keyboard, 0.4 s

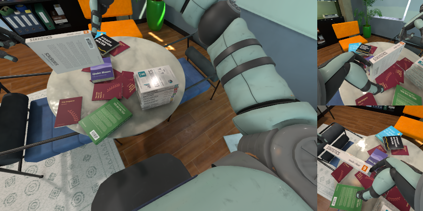R -187 209 372, -24 71 -66, -44 53 73, 41, tips 13 3 104, 13 75 105, 5 37 63. L -366 223 282, 67 74 -1, 13 -14 -98, 41, tips 12 -3 105, 13 -76 105, 5 -37 62. Base. Head -24 49. Camera 1265, 7 87 49, 100 -8 0

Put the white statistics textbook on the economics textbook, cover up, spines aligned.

R> x1 L> z2 index 0 1 0 B -13 -6 -1.0
